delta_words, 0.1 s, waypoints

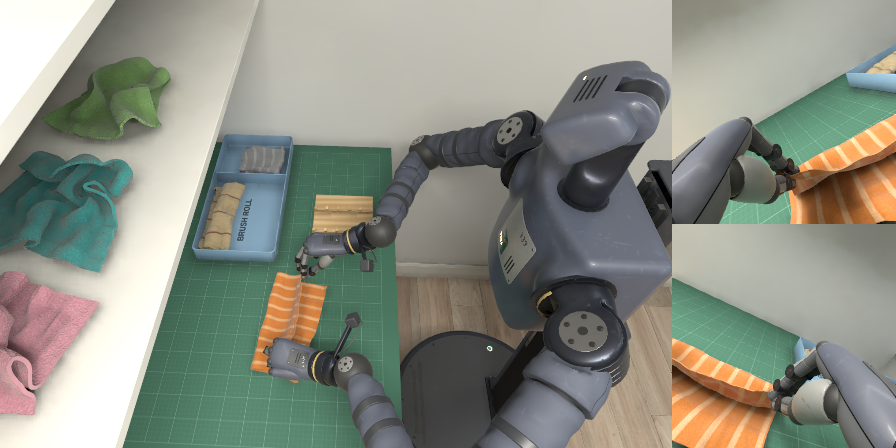R -75 991 648, -43 89 -16, -90 -41 17, 0, tips 15 41 125, 24 47 124, 7 51 126, -10 43 56, -22 42 51. L -123 992 436, -35 89 31, 90 41 -17, 0, tips 13 -39 125, 24 -45 124, 7 -49 125, -10 -43 56, -22 -42 51. Base. Camera 1840, 0 78 63, 100 0 0

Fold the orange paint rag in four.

R right 11 down 7 away 1 tipaway 0t501517494i498495498m499491495r500499501l501499501 L right 7 down 7 near 3 tipaway 1 tipleft 3t504482494i498504498m499506497r500500500l500500500 B500500500
